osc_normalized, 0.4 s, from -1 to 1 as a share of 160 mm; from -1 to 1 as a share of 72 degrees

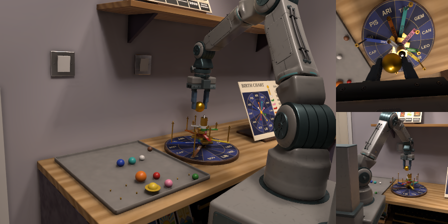R 527 -231 196, -1 0 -100, -41 -91 0, 42. Base. Camera -127 722 423, 64 -74 -22, -75 -66 6

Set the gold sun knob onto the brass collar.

[-0.073, -0.127, -0.034, -0.001, 0.000, 0.017, 0.42, 0.000, 0.000, 0.000]
